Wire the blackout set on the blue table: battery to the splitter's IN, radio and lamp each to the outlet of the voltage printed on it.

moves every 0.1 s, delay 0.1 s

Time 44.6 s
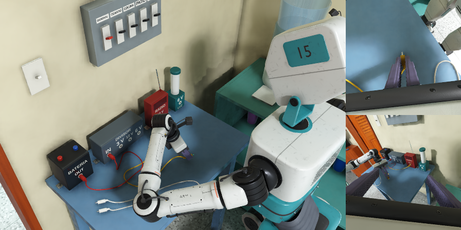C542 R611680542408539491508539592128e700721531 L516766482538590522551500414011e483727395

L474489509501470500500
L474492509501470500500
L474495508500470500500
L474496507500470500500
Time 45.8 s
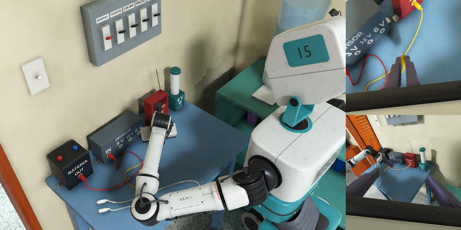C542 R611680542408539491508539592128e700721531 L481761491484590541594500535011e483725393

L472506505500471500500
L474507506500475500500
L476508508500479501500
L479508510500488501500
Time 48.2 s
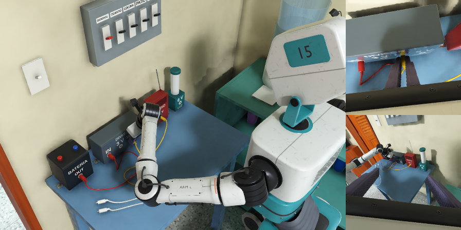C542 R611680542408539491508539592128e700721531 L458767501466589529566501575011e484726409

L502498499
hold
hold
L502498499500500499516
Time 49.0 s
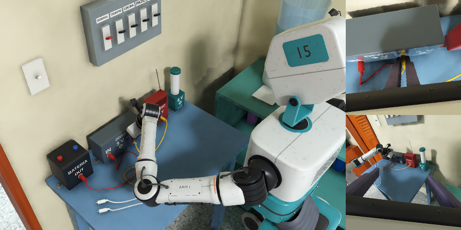C542 R611680542408539491508539592128e700721531 L458767501466590529566500576022e484726409

L500500500
hold
hold
hold
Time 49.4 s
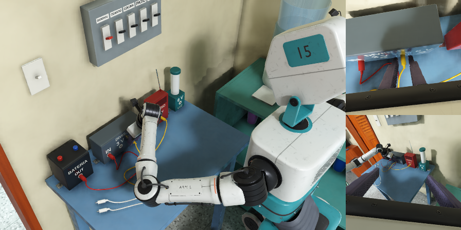C542 R611680542408539491508539592128e700721531 L458767501466590529565500576027e484726409

L503488492
L505476482500499500500
L499474467500492500500
L493479456500484500500
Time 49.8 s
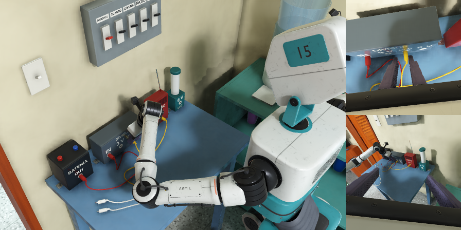C542 R611680542408539491508539592128e700721531 L459759493465589528562500579027e482723403

L488486451500479500500
L486492450499477499500
L485496450499475499500
L485499450500474500500
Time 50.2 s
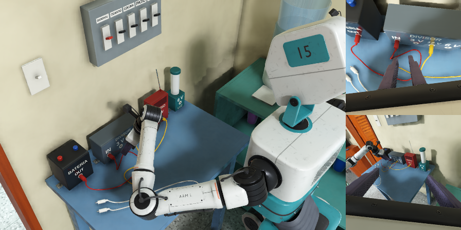C542 R611680542408539491508539592128e700721531 L453754471458589514531500595027e482721391

L486502450500475500500
L486505450499475500500e503491472
L485508450499476500500e504490472
L485511451499477500500e505492474
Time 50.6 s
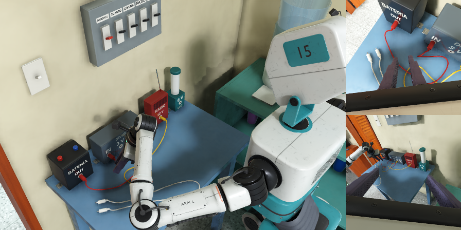C542 R611680542408539491508539592128e700721531 L446756449455589498494499600027e483718379

L486515456499481500500e507497475
L486517464500486500500
L487519476500492500500
L490518486
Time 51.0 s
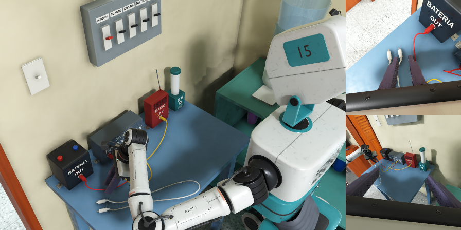C542 R611680542408539491508539592128e700721531 L440763433457589488472499596027e487717369

L495511494
hold
hold
L496510500
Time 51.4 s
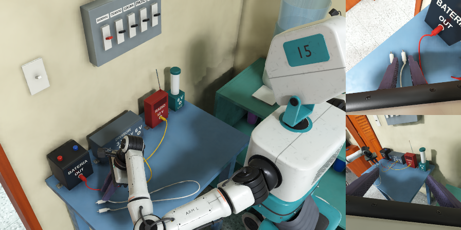C542 R611680542408539491508539592128e700721531 L439766431457589488472500596027e487717368

L493520499499499499500
L492521498
L492517499
L496509499
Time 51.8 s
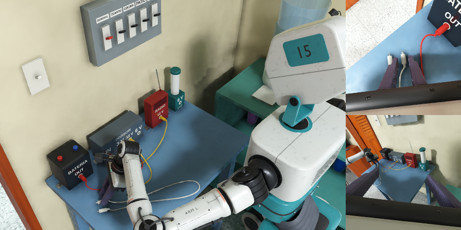C542 R611680542408539491508539592128e700721531 L436775430458590486471501596027e487719369

L499502500
L500500500
L500500500500500500473
hold
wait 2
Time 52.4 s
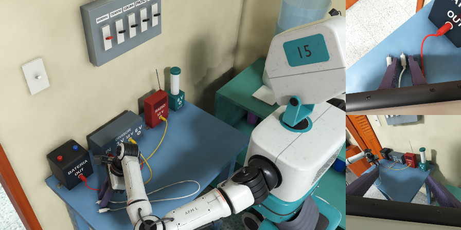C542 R611680542408539491508539592128e700721531 L435775430458590486471501596025e487719368

hold
hold
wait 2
L503487502
L507473506
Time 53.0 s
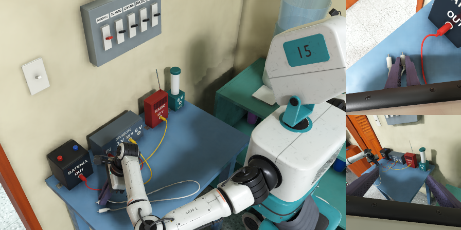C542 R611680542408539491508539592128e700721531 L435775430458590486471501596011e487719369

L514464515500504500500
L521462523500509500500
L526463529500513500500
L529468533500516500500e493495517
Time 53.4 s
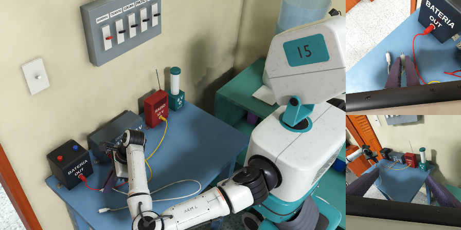C542 R611680542408539491508539592128e700721531 L443759438456589491480500598011e485717374

L529474536500518500500e492487518
L530478538500519499500e492483519
L529485542500520499500e493485521
L528493544500521499500e494487523
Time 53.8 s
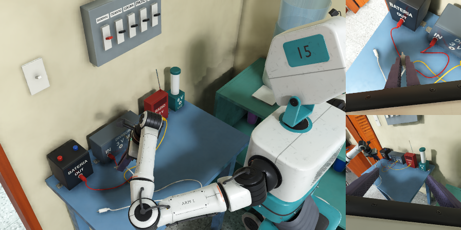C542 R611680542408539491508539592128e700721531 L456747455455589503508501600011e481711383

L525501546500521500500
L523509547501520500500
L520516547501520499500
L518521547501520499500
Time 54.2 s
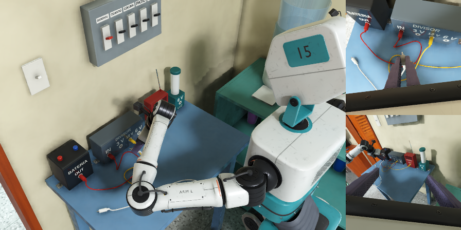C542 R611680542408539491508539592128e700721531 L467749475459590517539501592011e480711395

L515524547501518500500
L512526546501516500500
L506525541501512500500
L501523535501508500500
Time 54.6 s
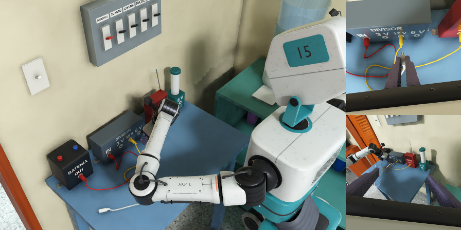C542 R611680542408539491508539592128e700721531 L473760496465590527562500579011e481716408

L496518527
L492512518501501501500
L494506509
hold
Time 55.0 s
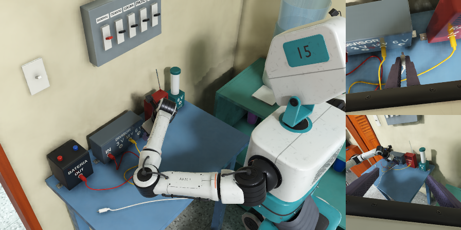C542 R611680542408539491508539592128e700721531 L471767507466590529566500575011e483719414

hold
L500500500
L499500501
L495500503
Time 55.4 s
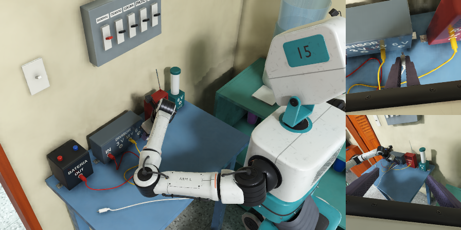C542 R611680542408539491508539592128e700721531 L471767507466589529566500575011e483719414

L492499506
L493499507
L494500505
L494500504
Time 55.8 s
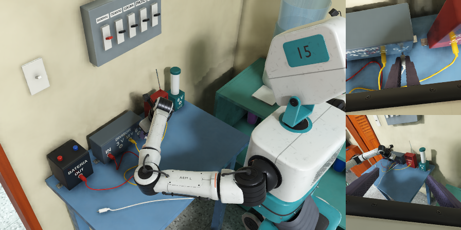C542 R611680542408539491508539592128e700721531 L468767509466590529566500575011e483719416

L494500505
L493500506501500501500
L491500507502500502500
L491501508
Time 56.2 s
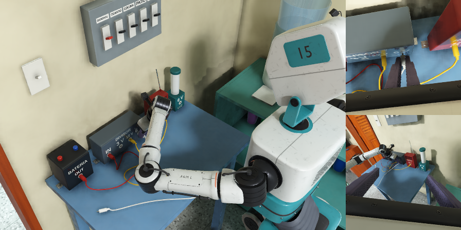C542 R611680541408539491508539592128e700721531 L467767510467590529566500575011e483718417

L490501508503500502500
hold
hold
L496500503501499501500
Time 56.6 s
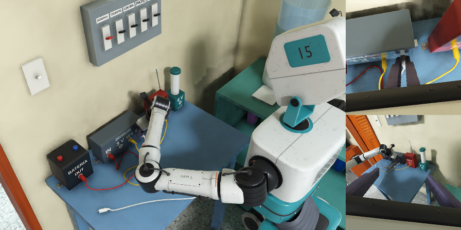C542 R611680541408539491508539592128e700721531 L466767511466590529566500575011e484718417

L498500501
L500500500500500500500
L501499499
hold
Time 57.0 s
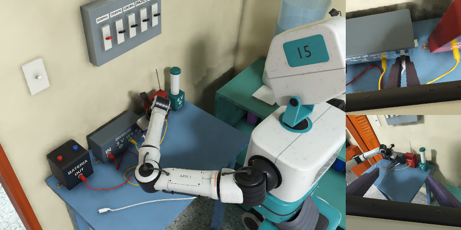C542 R611680542408539491508539592128e700721531 L466767511467590529566500575011e483718418

hold
hold
L501500499500500500516
hold
hold
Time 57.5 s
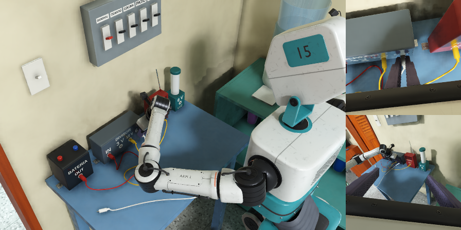C542 R611680542408539491508539592128e700721531 L466767511466590529566500575012e483718417

hold
hold
hold
L502489493
L504479484
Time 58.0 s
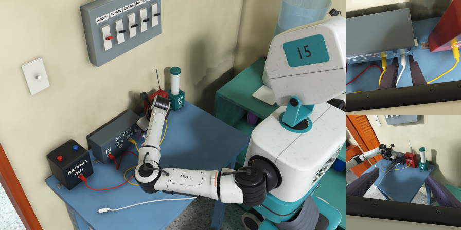C542 R611680542408539491508539592128e700721531 L467767510467590529566500575027e483718416

L501477471500496500500
L495481459500491500500
L490485453500486500500
L487490450499483500500
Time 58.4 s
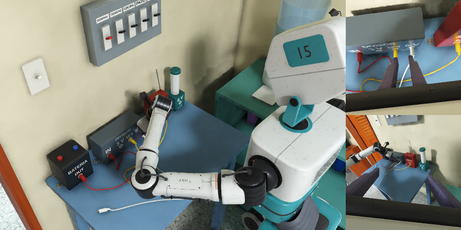C542 R611680542408539491508539592128e700721531 L466757496463589526558500581027e480714404

L486494450499481500500
L486497450499480500500
L485499451500479500500e501493469
L485500451500479500500e503495471
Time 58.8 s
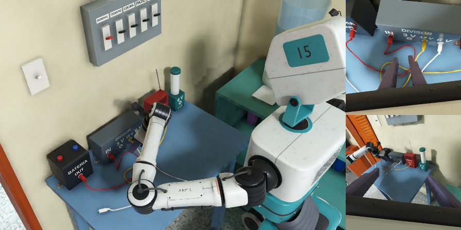C542 R611680542408539491508539592128e700722531 L460754474457589515533500595027e480712390

L486501451499479500500e504497473
L487504452499479501500
L487506452499480501500
L486507451499481500500
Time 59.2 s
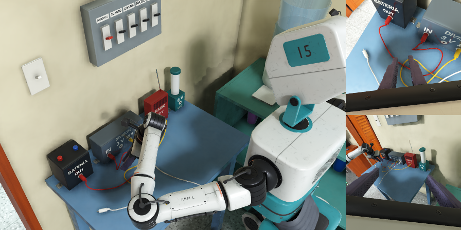C542 R611680542408539491508539592128e700721531 L454755452453589500501500600027e483711377

L486509451500482500500
L486511453500484501500
L486513460499488501500
L487515468499492500500
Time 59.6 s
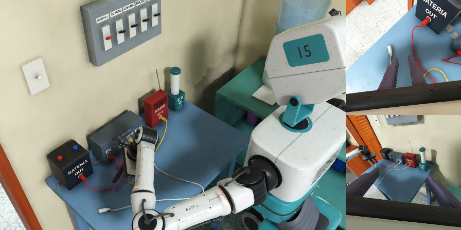C542 R611680542408539491508539592128e700721531 L447759431454588488475500597027e488709364

L488516478500496500500
L491515487
L495509495
hold
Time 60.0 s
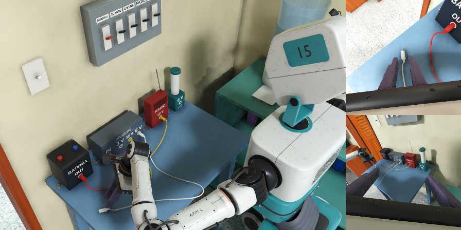C542 R611680542408539491508539592128e700721531 L443766422455588486470500595027e490709359

hold
hold
L495510499
L491519498
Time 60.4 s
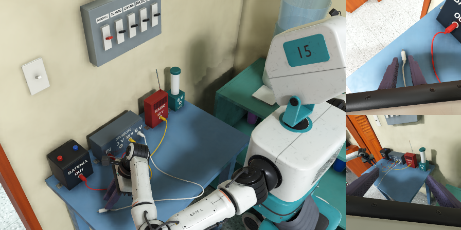C542 R611680542408539491508539592128e700721531 L442768422455588486470500595027e490709359

L490521497
L492516497
L495509499
L498503500
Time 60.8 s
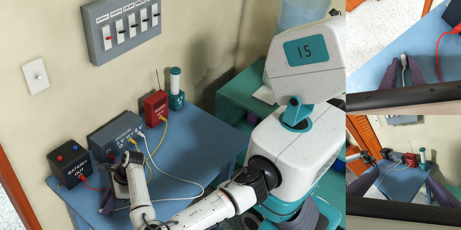C542 R611680542408539491508539592128e700721531 L438775421455588486470500595027e490711359

hold
L501500500500500500473
hold
hold
hold
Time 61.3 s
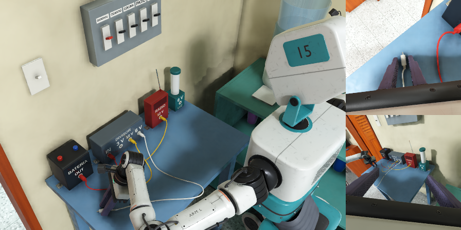C542 R611680542408539491508539592128e700721531 L438775421455588486470500595015e490711359

hold
hold
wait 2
L504488506
L509478514
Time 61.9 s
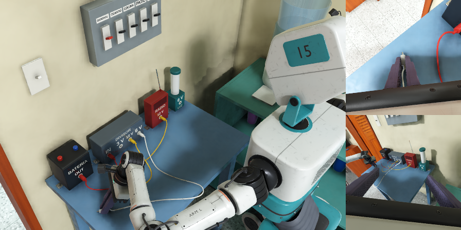C542 R611680542408539491508539592128e700721531 L439773422455588486470500595011e490710360

L517476527500500500500
L523480539501502500500
L528485546502506500500e487505532
L530489549503509499500e488503533
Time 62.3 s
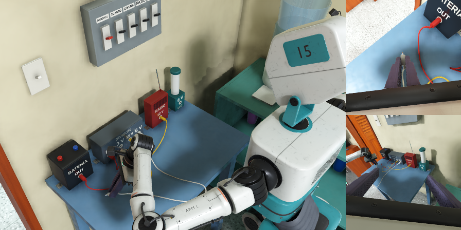C542 R611680542408539491508539592128e700721531 L449764438454588489474498597011e485713371

L530493550504511499500
L530495550504512499500
L530496551505512499500
L531496551505513499500
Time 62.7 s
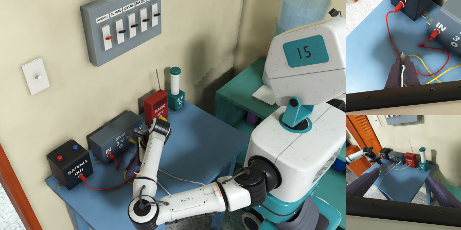C542 R611680542408539491508539592128e700721532 L462761461455589503492493599011e481716386

L531497550505514499500
L530498550505514499500
L530498550505514498500
L531499550506515498500
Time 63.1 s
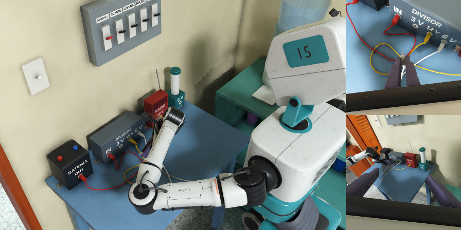C542 R611680542408539491508539592128e700721531 L476760483459589518513486598011e481718402

L531500550506515499500e503502528
L531501549506514499500
L532500550506514499500
L532502550505515499500
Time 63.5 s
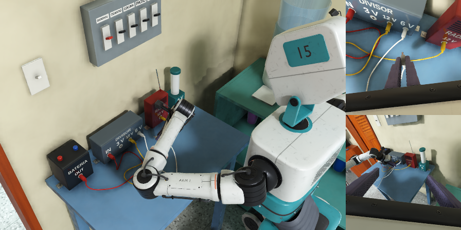C542 R611680542408539491508539592128e700721531 L490760505466588534534478591011e483720416

L531502550505514499500
L531502549506513499500
L532503549506513499500
L531504550505512499500
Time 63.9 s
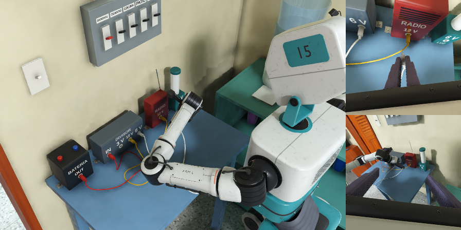C542 R611680542408539491508539592128e700721531 L504762528476585546551471581011e489722430

L529504551504511499500
L527505550504509499500
L521506545503506500500
L513507540502503500500
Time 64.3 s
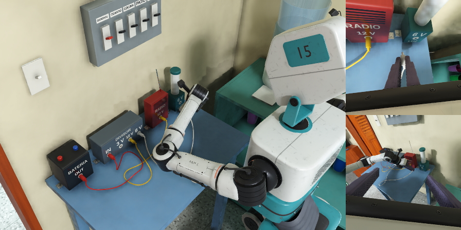C542 R611680542408539491508539592128e700721531 L516764549483584552561467572011e499722446

L504507531
L497507521
L496504511
hold
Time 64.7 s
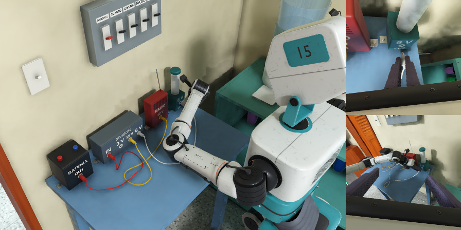C542 R611680542408539491508539592128e700721531 L517767559484583553562466571011e505722453

hold
hold
L495500503
L492500506
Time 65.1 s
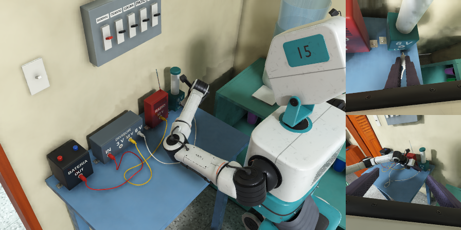C542 R611680542408539491508539592128e700721531 L516767560484583553562466571011e505722453

L493500506501500500500
L494499505
L494500504
L494500505500499501500
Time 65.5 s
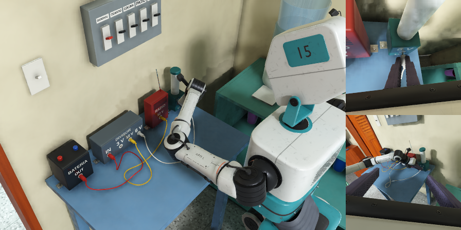C542 R611680542408539491508539592128e700721531 L514767562485583554562466570011e506721453

L492500506501499502500
L491500507
L490500508502499502500
L490500508
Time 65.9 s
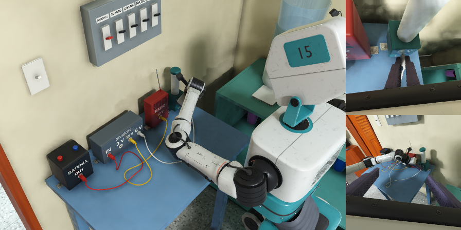C542 R611680541408539491508539592128e700721531 L513767563484583554562466571011e507721455

L491500507
hold
L495500503502499501500
L498499501501500500500
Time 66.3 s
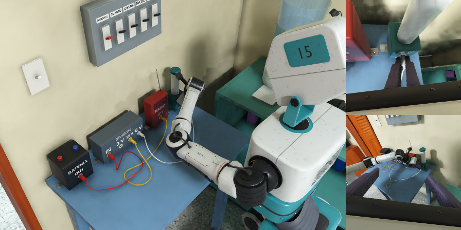C542 R611680542408539491508539592128e700721531 L512767564483583554562466571011e507721455

L499499499
L500499499500500500500
hold
hold
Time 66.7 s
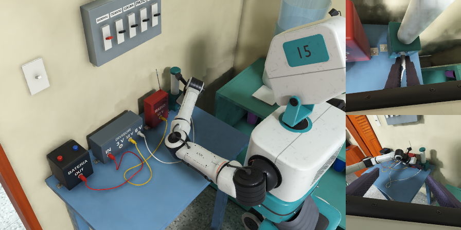C542 R611680542408539491508539592128e700721531 L512767564484583554562466571011e507721454

L500499499500500500516
hold
hold
hold
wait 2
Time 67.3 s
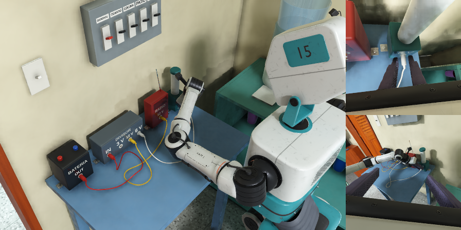C542 R611680542408539491508539592128e700721531 L512767563484583554562466571027e507721454

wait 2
L503490493498500501500
L505479487495500504503
L508471483491500508500
L512468482488500511513
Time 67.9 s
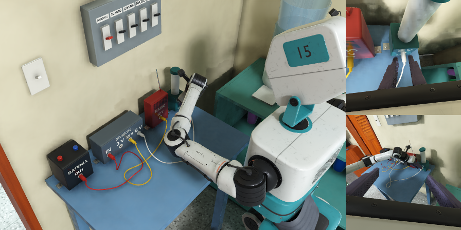C542 R611680542408539491508539592128e700721531 L514759558479585548564475573030e506715456

L515469483487500511500
L517473484487499510510
L517479486491499507500
L516485489495500504500
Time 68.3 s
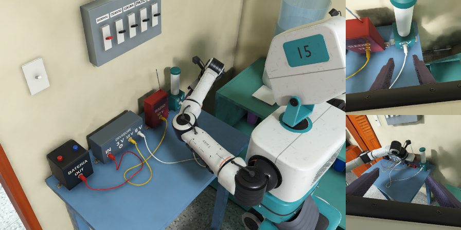C542 R611680542408539491508539592128e700721531 L521747551466588533565497576050e514704463

L510493494
hold
hold
hold
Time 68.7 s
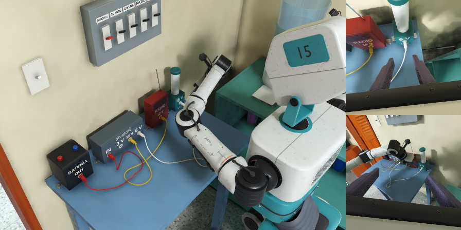C542 R611680542408539491508539592128e700721531 L524745550465588531566500575050e515703463

hold
hold
hold
hold
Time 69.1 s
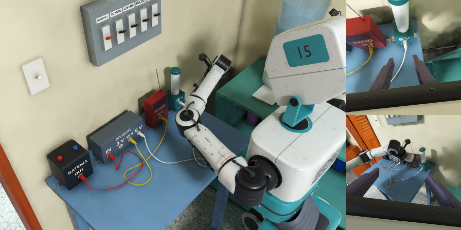C542 R611680542408539491508539592128e700721531 L524745550465588531566500575050e515703463

hold
hold
hold
